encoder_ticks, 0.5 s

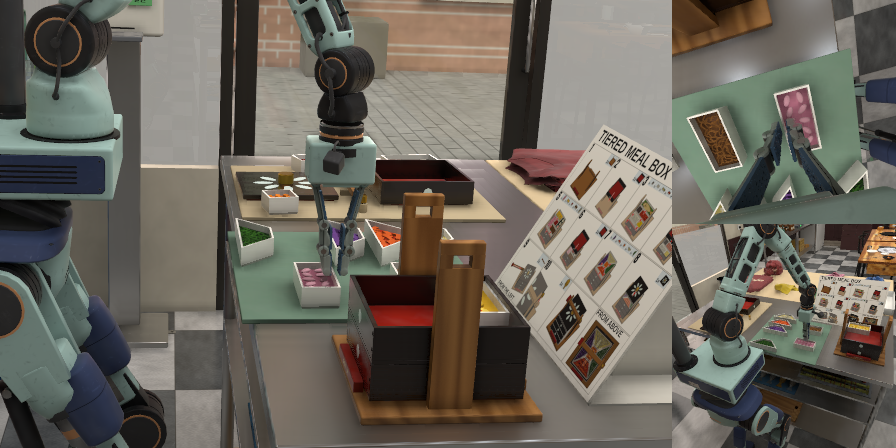R joints 12 35 -14 116 15 30 -128, 425 -176 63, 0 0 -100, -100 -2 0, 11. Torso joints 378. Base. Camera 201 -1730 578, 14 95 -28, 99 -13 5
2189,2447,1892,3373,2221,2390,594,11,378,0,0,2048

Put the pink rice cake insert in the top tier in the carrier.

2195,2462,1900,3372,2226,2375,594,0,378,0,0,2048
